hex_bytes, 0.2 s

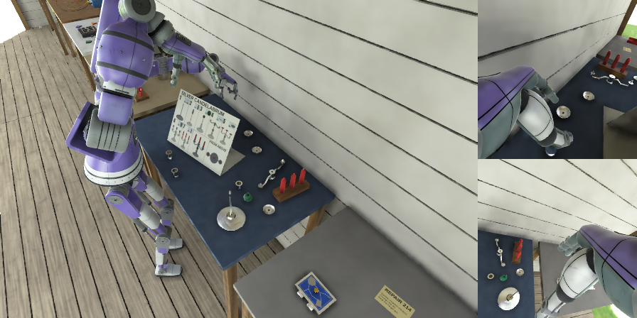R -125 386 708, 0 100 0, 100 0 8, 96, tips 15 -12 123, 21 106 124, 4 106 125, -13 107 122. L -62 839 1362, -7 76 -64, -99 0 10, 36, tips 15 -12 124, 15 -82 126, 6 -44 75, -10 -40 67. Base. Camera 1035, -1 70 72, 100 1 0

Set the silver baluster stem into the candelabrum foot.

8008008008008008000008008008008008008008008008008008008006AA7BD9048008008009F6800800800800800800800800800800800800800800800
